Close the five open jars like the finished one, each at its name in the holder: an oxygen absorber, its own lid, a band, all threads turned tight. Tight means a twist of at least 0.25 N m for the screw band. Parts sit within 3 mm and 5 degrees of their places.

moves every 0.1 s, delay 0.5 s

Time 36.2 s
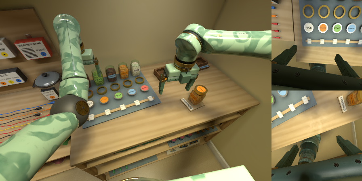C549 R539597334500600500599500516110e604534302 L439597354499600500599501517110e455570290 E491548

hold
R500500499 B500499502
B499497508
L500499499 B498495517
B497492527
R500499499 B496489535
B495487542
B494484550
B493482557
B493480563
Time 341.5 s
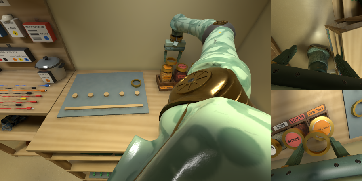C545 R555603419500600500400500506073e568539348 L366603261503600498550501586110e428574233 E441545

B459476500
B460477499
B461478499
B463479500
B466481500
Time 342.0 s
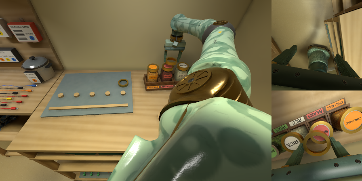C545 R555603420500600500400500506073e568539348 L366603261503600498550501586110e429574233 E441545

B470483500
B474485499
B478487500
B483490500
B489494500
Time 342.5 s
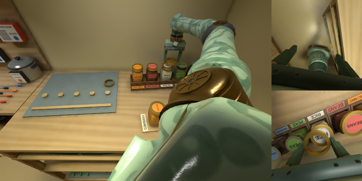C545 R555603420500600500400500506073e567539348 L366603261503600498550501586110e427574233 E441545

B494497499
hold
hold
hold
hold
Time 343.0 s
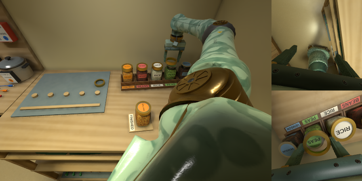C545 R555604419500600500400500506073e565539348 L366603261502600498550501586110e426574233 E441545

R500505498507500498500
R499511497513500497500
R500511495510500499500
R500509498
R500506502
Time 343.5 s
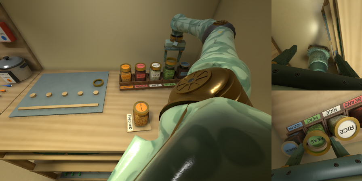C545 R555603419500600500400500506073e565539348 L366603261503600498550501586110e426574233 E441545

R501503503
R501502503499500500500
R501503504497500501500
R500504504492500502500
R499506503489500502500
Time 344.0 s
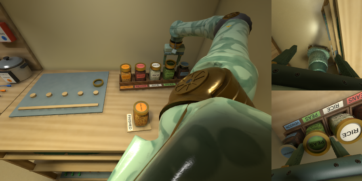C545 R555608419502599513400502506073e571533345 L366603261503600498550501586110e426574233 E441545

R499505499492500501500
R500503496
R500503496
hold
hold
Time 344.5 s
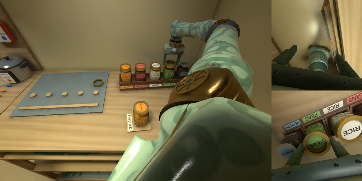C545 R555610421500600503400500506072e564540349 L366603261503600498550501586110e426574233 E441545

hold
R499502500500521500500
R500502500500543500500
R500502501500553499500
R500502501500553499500
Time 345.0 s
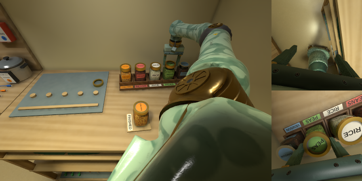C545 R555610420500600500400500506072e564541349 L366603261503600498550501586110e426574233 E441545

R500502500500553499500
R501502500500554499500
R501502500500553498500
R501502499499554498500
R501502499499554499500
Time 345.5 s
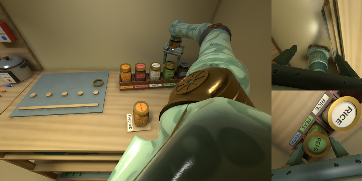C545 R555610420499600500427499569072e564541349 L366603261503600498550501586110e426574233 E441545

R501502498499553499500
R501502498499553499500
R501501498499553499500
R501501497499554499500
R500501497499554499500
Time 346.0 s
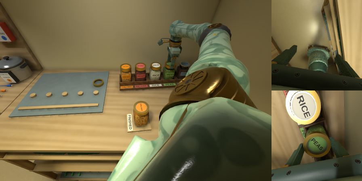C545 R555611420499600501518499598072e564541349 L366603261503600498550501586110e426574233 E441545

R500501497499554499500
R500501497500553499500
R500501498500553499500
R500501498499553499500
R500501498499554499500
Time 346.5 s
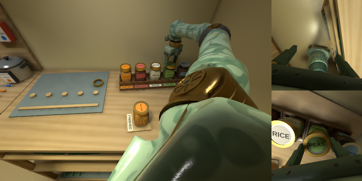C545 R555611420500600501592500540072e564541349 L366603261503600498550501586110e426574233 E441545

R500501498500554499500
R500501498500554499500
R500501498500553499500
R499501498499553499500
R499501498499553499500
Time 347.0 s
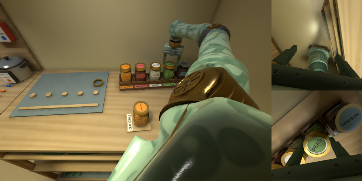C545 R555611420500600500584500446072e563541349 L366603261503600498550501586110e426574233 E441545

R499501498500554499500
R499501498500550499500
R500501498499532500500
R499501499499511500513
R499500498499502500500
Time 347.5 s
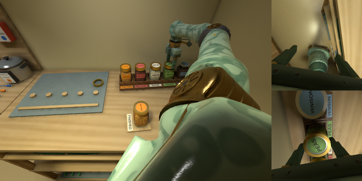C545 R555611420500600501501501400072e563541349 L366603261503600498550501586110e426574233 E441545

hold
R501499499
hold
hold
hold
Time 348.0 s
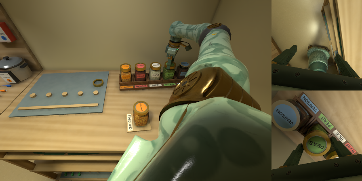C545 R555611420500600501455501411085e564541349 L366603261503600498550501586110e426574233 E441545

R500500500500478500500
R500500500499455501500
R500499500499446501500
R501499500500447501500
R501499499500446501500
R501499499500446501500
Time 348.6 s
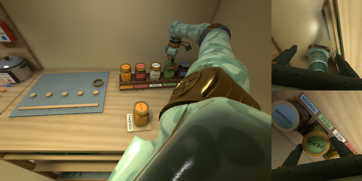C545 R555611420500600500458500409085e563541349 L366603261503600498550501586110e426574233 E441545

R500500500500446500500
R500500500499446500500
R500500499499446501500
R501499499500447501500
R501499499500447501500
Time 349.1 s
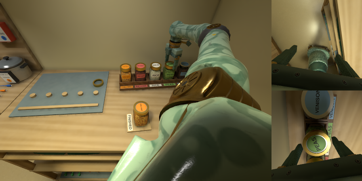C545 R555611420500600500552500415085e563541349 L366603261503600498550501586110e426574233 E441545

R500499500499446501500
R500500500499446500500
R500500500500446500500
R501499499500447501500
R501499499500447501500
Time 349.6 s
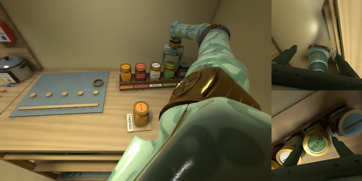C545 R555611420500600500600500498085e563541349 L366603261503600498550501586110e426574233 E441545

R501500500500446501500
R500500500500446500500
R500499500500446500500
R501499500499446501500
R501499500499447501500
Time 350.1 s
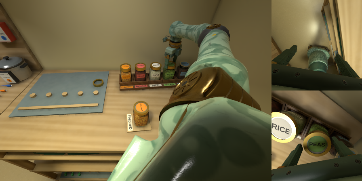C545 R555611420500600500556500583085e563541349 L366603261503600498550501586110e426574233 E441545

R500500499500446501500
R501499499500446500500
R501499499500446500500
R500500500500446501500
R500500500499450501500
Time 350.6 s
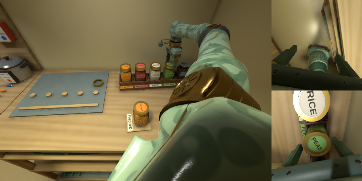C545 R555611420500600499461500592085e563542350 L366603261503600498550501586110e426574233 E441545

R500500500500468501500
hold
hold
hold
R500499500500500500480
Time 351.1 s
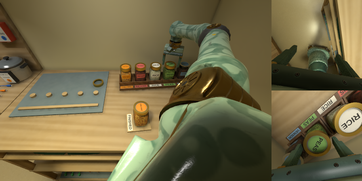C545 R555611420500600500401500517085e563542349 L366603261503600498550501586110e426574233 E441545

hold
hold
hold
R500500499500512500500
R500500499500534500500
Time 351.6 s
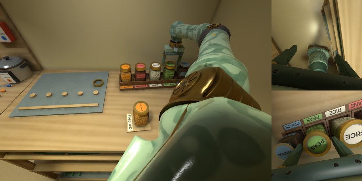C545 R555611420500600500400500498085e563541349 L366603261503600498550501586110e426574233 E441545

R501500499500548499504
R501500499500553499500
R501500499500554499500
R501500499500554499500
R501500499500554498500
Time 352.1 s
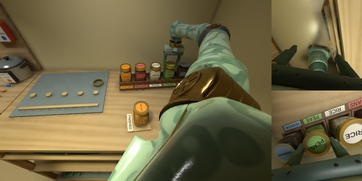C545 R555611420500600500401500511073e563541349 L366603261503600498550501586110e426574233 E441545

R501500499500554498500
R500500499500554499500
R500500499500554499500
R501500499500554499500
R501500499500554499500
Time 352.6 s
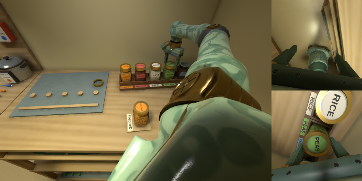C545 R555612420499600500454499589073e563542349 L366603261503600498550501586110e426574233 E441545

R500500499500555499500
R500500499501554499500
R500500499501550499500
R501500500500546499500
R501500500500539499500
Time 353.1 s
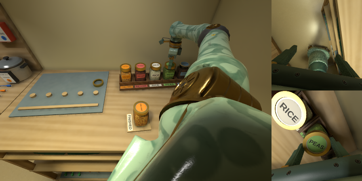C545 R555612420500600500551500586073e563542349 L366603261503600498550501586110e426574233 E441545

R500500500501532499500
R500500500501523499500
R500500500501513500500
R501500500500505500500
hold
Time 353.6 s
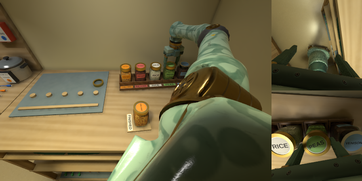C545 R555612420500600499599500512073e563542350 L366603261503600498550501586110e426574233 E441545

hold
hold
R500500500500494500500
R500500499500487500500
R500500499500489500500
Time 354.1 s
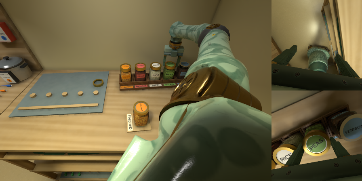C545 R555612420500600500599500487074e563542350 L366603261503600498550501586110e426574233 E441545

R501500499500496500513
R500500500500499500500
R500499500
hold
R500497499
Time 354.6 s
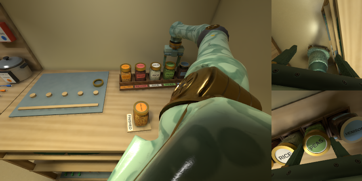C545 R555612420500600500600500498073e563542349 L366603261503600498550501586110e426574233 E441545

R500490499
R498482499500498500500
R488483498500492500500
R478490496500485500500
R472496495500482500500
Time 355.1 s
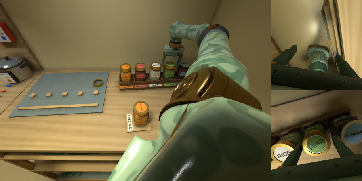C545 R555612420500600500600500500086e563542349 L366603261503600498550501586110e426574233 E441545

R470499494500481500500
R470500494500481500500
R470499495500481500500
R469499495500481500500
R469500494500481501500
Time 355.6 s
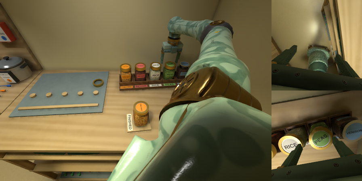C545 R549606419500600500599500515086e564539349 L366603261503600498550501586110e426574233 E441545

R469499494500481501500
R470499495500481500500
R470499495500481500500
R469499495500481500500
R469499495500481500500
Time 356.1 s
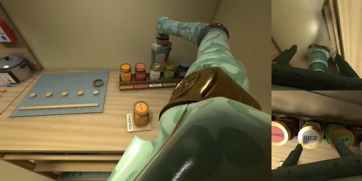C545 R532606416500600500588499548086e561543350 L366603261503600498550501586110e426574233 E441545

R470500494500481500500
R470500494500481500500
R470499495500481500500
R469499495500481501500
R469499495500481501500
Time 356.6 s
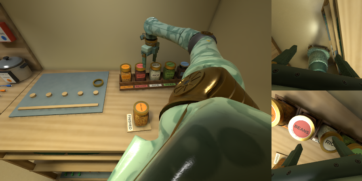C545 R516606413500600500565500576086e554550352 L366603261503600498550501586110e426574233 E441545

R469499494500481500500
R470499494500482500500
R472499495500483500500
R476499496500485500500
R486500497500491500500
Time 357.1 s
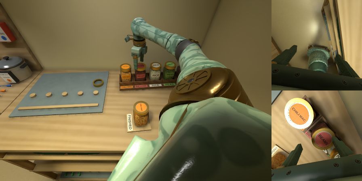C545 R499606410500600500534500594086e544557354 L366603261503600498550501586110e426574233 E441545

hold
hold
R501499500
hold
B502501500
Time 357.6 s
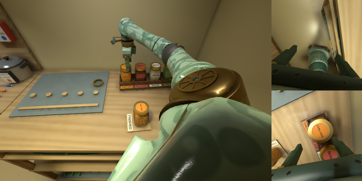C545 R484605408500600500503500600086e533560355 L366603261503600498550501586110e426574233 E441545

B505503500
B508504500
B511506501
B514508501
B517509501
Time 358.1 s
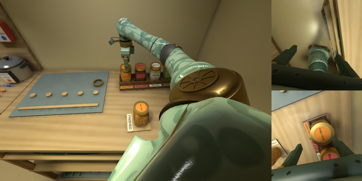C545 R484605408500600500503500600086e533560355 L366603261503600498550501586110e426574233 E441545

B520510500
B522512501
B524513501
B525514501
B526514501
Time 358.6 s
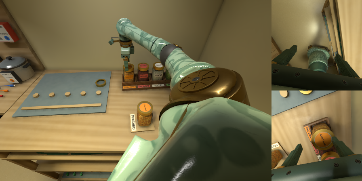C545 R484605408500600500503500600086e532560355 L366603261503600498550501586110e425574233 E441545

B527514501
B527514501
B526515501
B526515501
B525513501
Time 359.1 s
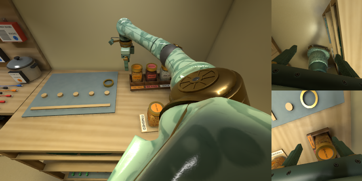C545 R484605408500600500503500600086e532560355 L366603261503600498550501586110e424574233 E441545

B523512501
B521512501
B519511501
B517509501
B514507501
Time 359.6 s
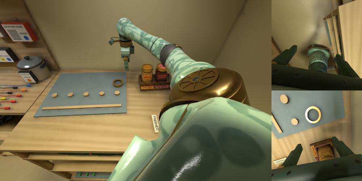C545 R484605408500600500503500600086e532560355 L366603261503600498550501586110e424574233 E441545

B511506500
B507504500
B504502500
hold
hold
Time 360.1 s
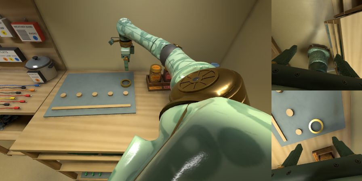C545 R484605408500600500503500600086e533560355 L366603261503600498550501586110e425574233 E441545

hold
hold
hold
R500509500
R501521500
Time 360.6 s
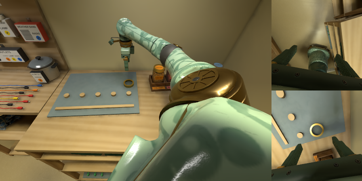C545 R484605408500600500503500600086e533560355 L366603261503600498550501586110e426574233 E441545

R501532500
R500538500500499500500
R500542500
R500540500
R501531500
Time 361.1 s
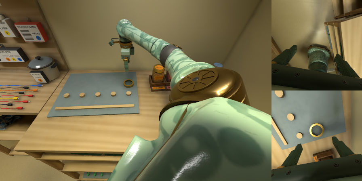C545 R484610408500600500503500600086e533562355 L366603261503600498550501586110e426574233 E441545

R501520500
R500510499
hold
hold
hold
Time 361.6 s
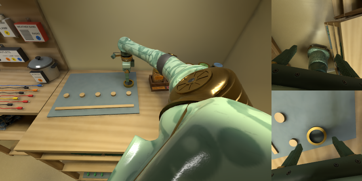C545 R485630408500600500502500600086e530569352 L366603261503600498550501586110e426574233 E441545

hold
Re501495502
R500500500500499500500e502490504
Re502489504
Re502489504
R501499499e502489504
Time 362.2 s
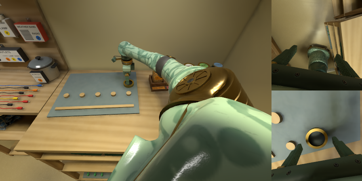C545 R485633408500600500502500600086e530570352 L366603261503600498550501586110e426574233 E441545

Re501493503
hold
hold
R500501500
R500507499
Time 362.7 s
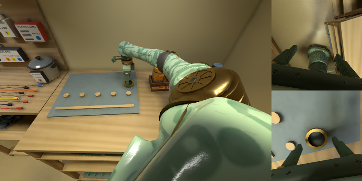C545 R484633408500600500501500600086e531565354 L366603261503600498550501586110e426574233 E441545

R500514499499500501500
R500515499
R500513500
R500512500
R500510499
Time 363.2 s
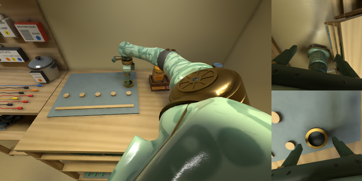C545 R485634408500600500501500600086e531565354 L366603261503600498550501586110e426574233 E441545

R501506499
hold
R500499500
R500499500500500500480
hold
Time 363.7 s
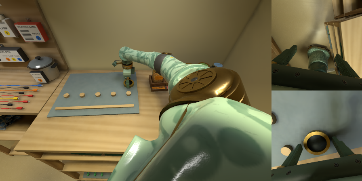C545 R485642408499600499501501600086e527568353 L366603261503600498550501586110e426574233 E441545

hold
hold
hold
hold
R503488500500497500504
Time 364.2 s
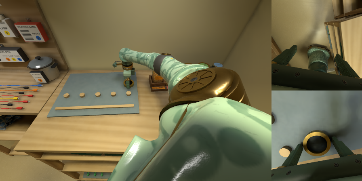C545 R485642408499600499501501600073e527568352 L366603261503600498550501586110e426574233 E441545

R506477501500493500500
R515469502500489500500
R523465503500485500500
R527463504500483500500
R529463504500482500500
R528465504499482500500
R528464504499482500500
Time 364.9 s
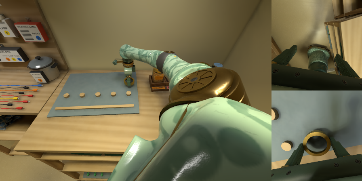C545 R488634409500600500492500600073e533565354 L366603261503600498550501586110e426574233 E441545

R528465504500483500500
R528467504500483500500
R529476504499485500500
R531486505499486500500
R538494506500485499500
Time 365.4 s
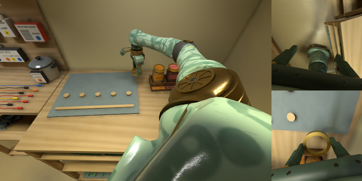C545 R502615411499600500460500592073e547554354 L366603261503600498550501586110e426574233 E441545

R543498507500484500500
R546499507500483500500
R544499506500483500500
R537498505500485500500
R527499504500489500500
